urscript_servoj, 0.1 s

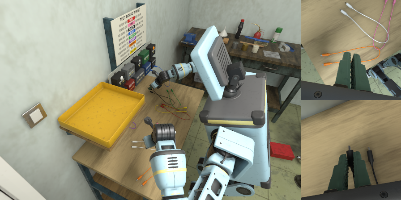R joints 108 46 -97 89 51 -57 65, 673 -302 80, 61 -8 -79, -13 -99 0, 11. L joints 118 87 -64 140 -74 83 -164, 352 299 276, 34 -28 -90, -64 -77 0, 4. Torso joints 427. Base. Camera 143 738 981, 34 -67 -66, -89 -46 1
servoj([1.8917, 0.8053, -1.7013, 1.5552, 0.8921, -0.9976, 1.1331]) # right
rq_move(230) # right
servoj([2.0630, 1.5256, -1.1243, 2.4449, -1.2924, 1.4473, -2.8640]) # left
rq_move(247) # left
set_torso([0.427])
set_base([0.000, 0.000, 0.0000])

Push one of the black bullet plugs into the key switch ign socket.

servoj([1.9747, 0.8876, -1.6765, 1.6626, 0.9926, -1.0373, 1.0142]) # right
rq_move(255) # right
servoj([2.0565, 1.5266, -1.1300, 2.4463, -1.2987, 1.4424, -2.8651]) # left
rq_move(239) # left
set_torso([0.428])
set_base([0.000, 0.000, 0.0001])
